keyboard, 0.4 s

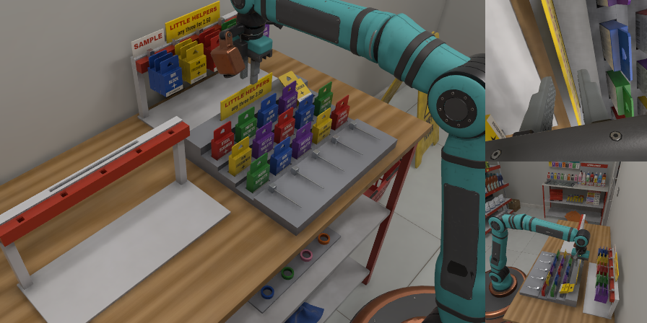R 32 693 1085, 0 100 0, 71 0 -70, 26. Camera 854, 1 68 74, 100 -2 0

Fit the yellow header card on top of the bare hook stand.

> a1 f1
